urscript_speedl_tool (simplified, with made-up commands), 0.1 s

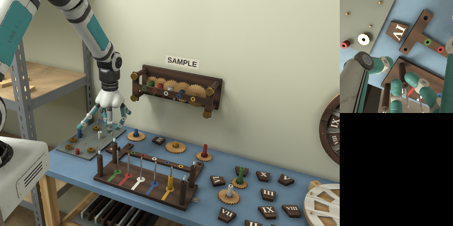R -191 548 1022, 0 100 0, 67 0 -74, 27, tips 0 -21 147, 109 -36 132, 12 18 146, -12 17 147, -110 -36 132. Base. Camera 688, 3 43 90, 100 -6 0

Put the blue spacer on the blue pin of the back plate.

speedl(in_tool([-0.051, -0.236, 0.018, 0.01, 0.00, 0.15]), a=5)
rq_move(212)
set_thumb([0.000, 0.000, 0.000])
set_index([0.014, -0.002, -0.014])
set_middle([0.000, 0.000, 0.000])
set_ring([0.000, 0.000, 0.000])
set_little([-0.008, -0.003, -0.012])
set_base([0.000, 0.000, 0.00])
